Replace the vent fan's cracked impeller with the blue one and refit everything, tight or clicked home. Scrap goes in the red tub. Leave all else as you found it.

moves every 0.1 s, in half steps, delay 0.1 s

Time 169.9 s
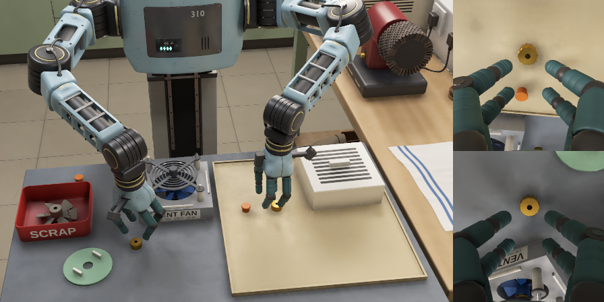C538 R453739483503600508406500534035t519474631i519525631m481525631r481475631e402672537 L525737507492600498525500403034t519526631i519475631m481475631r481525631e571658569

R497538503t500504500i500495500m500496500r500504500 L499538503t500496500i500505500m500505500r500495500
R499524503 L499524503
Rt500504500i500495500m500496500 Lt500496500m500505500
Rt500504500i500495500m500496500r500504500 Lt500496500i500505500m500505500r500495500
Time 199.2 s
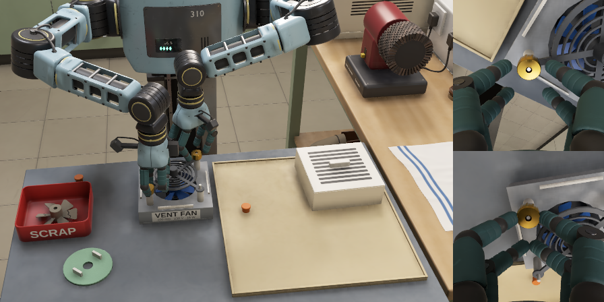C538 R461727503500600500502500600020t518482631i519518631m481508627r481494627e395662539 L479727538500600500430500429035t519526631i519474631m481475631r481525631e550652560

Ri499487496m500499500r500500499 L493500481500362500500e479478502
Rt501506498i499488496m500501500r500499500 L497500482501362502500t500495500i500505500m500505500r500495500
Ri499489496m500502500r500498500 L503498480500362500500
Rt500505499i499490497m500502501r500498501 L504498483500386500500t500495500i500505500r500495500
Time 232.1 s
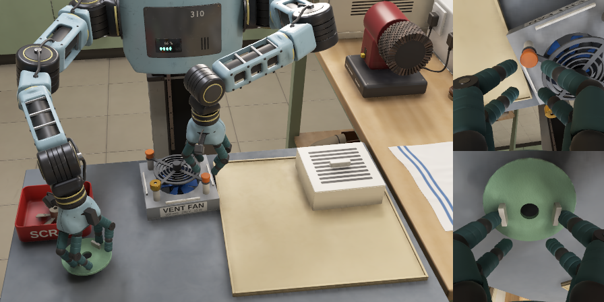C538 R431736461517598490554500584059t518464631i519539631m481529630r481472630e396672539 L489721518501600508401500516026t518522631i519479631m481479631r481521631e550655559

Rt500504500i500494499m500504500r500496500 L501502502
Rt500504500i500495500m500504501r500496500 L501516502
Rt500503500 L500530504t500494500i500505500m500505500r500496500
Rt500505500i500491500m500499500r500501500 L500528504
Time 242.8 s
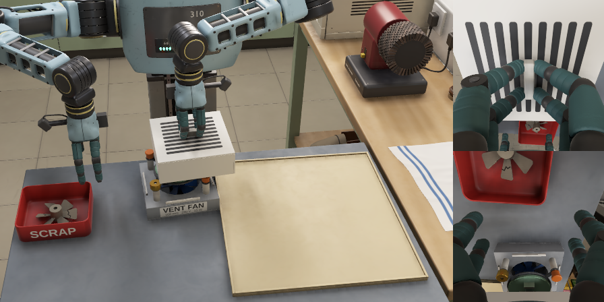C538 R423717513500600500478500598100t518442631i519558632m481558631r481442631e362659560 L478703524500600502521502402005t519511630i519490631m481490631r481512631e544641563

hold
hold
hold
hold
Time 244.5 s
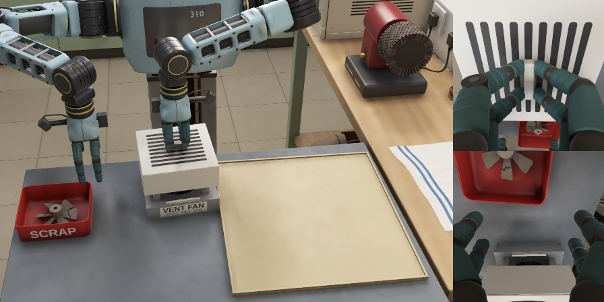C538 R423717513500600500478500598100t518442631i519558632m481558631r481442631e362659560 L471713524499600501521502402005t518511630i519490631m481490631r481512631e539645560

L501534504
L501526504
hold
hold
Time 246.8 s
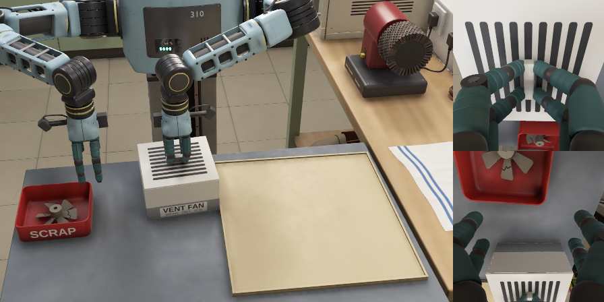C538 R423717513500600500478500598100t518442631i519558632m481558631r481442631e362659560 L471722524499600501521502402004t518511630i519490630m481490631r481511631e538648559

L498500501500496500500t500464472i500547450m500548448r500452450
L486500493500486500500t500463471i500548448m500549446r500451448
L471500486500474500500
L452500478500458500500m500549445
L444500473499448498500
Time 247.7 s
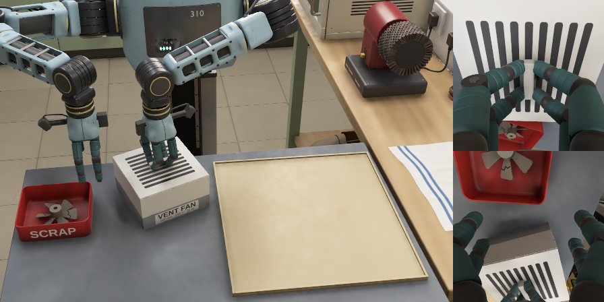C538 R423717513500600500478500598100t518442631i519558632m481558631r481442631e362659560 L461722519499600501552502415004t518511630i519490630m481490631r481511630e526650557

L497500499498522501500
hold
L499500503
hold
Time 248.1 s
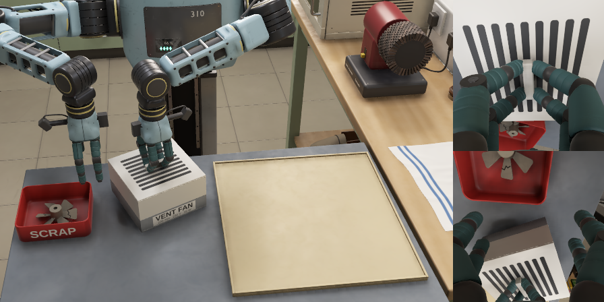C538 R423717513500600500478500598100t518442631i519558632m481558631r481442631e362659560 L460722518498600501547502412004t519509629i519489631m481491631r481512631e525651557

hold
Lt500471481i500543464m500542463r500457464
L499496503t500489495i500518491m500518491r500482491
L499474503t500501500i500499500m500499500r500501500
L505448507t500503500i500497500m500497500r500503500
L533432528500504500500t500504500i500496500m500495500r500504500
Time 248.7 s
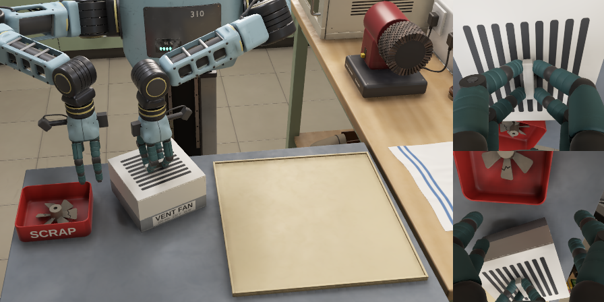C538 R423717513500600500478500598100t518442631i519558632m481558631r481442631e362659560 L460721518498600501546502411007t519511630i519488631m481490631r481514631e525650557

L567438553t500517501i500483500m500481500r500516500
L590448567t500524501i500476500m500474500r500523500
L595456570t500520501
L580464560
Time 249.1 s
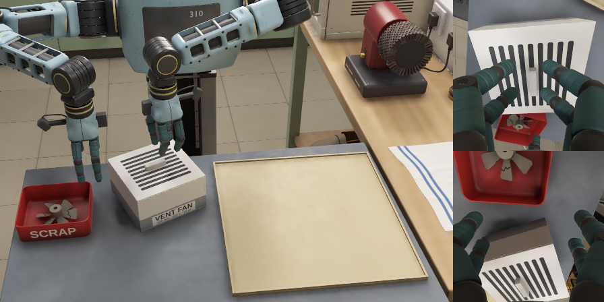C538 R423717513500600500478500598100t518442631i519558632m481558631r481442631e362659560 L468710525498600500545501411036t519527631i519474631m481475632r481527631e536642560

L561472549
L534482531
L517492515t500501500
Lm500499500
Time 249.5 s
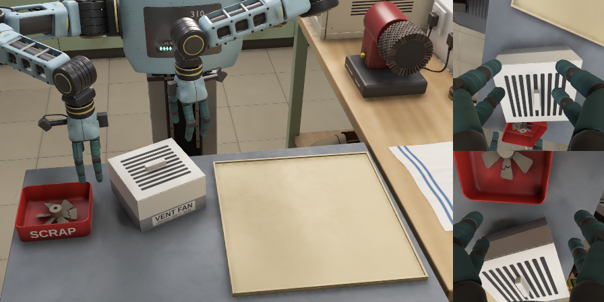C538 R423717513500600500478500598100t518442631i519558632m481558631r481442631e362659560 L479705533498600501545501411058t519537631i519463631m481463631r481537631e549638566

hold
hold
hold
hold
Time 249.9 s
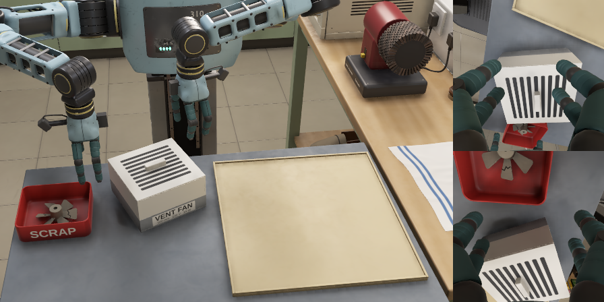C538 R423717513500600500478500598100t518442631i519558632m481558631r481442631e362659560 L480705534498600501545502411059t519538631i519462631m481462631r481538631e549638566

hold
hold
hold
hold
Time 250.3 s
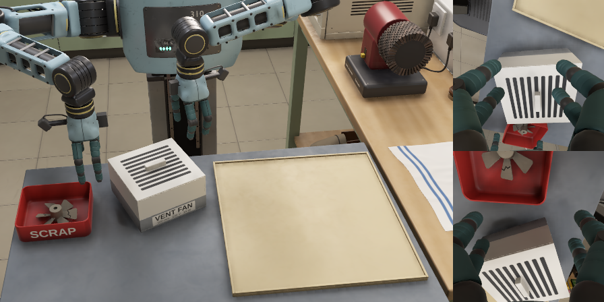C538 R423717513500600500478500598100t518442631i519558632m481558631r481442631e362659560 L480705534499600501545502411059t519538631i519462631m481462631r481538631e549638566

hold
hold
hold
hold
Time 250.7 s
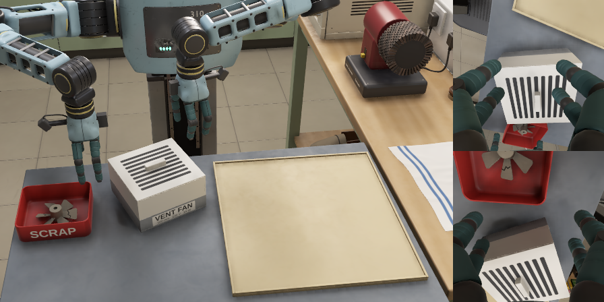C538 R423717513500600500478500598100t518442631i519558632m481558631r481442631e362659560 L480705534498600501545502411059t519538631i519462631m481462631r481538631e549638566

done
